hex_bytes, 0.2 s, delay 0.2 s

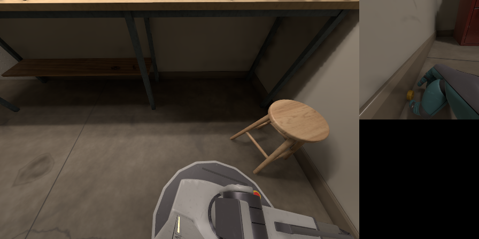R 935 954 -233, 66 75 3, 3 1 -100, 20, tips 15 21 122, 15 75 123, 6 36 87, -8 31 78, -18 32 70. Base. Camera 993, 0 82 58, 100 0 0

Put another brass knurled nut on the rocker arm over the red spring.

7FD7F6848800800800C7D800800800800800800800800800800800800800800800800800800
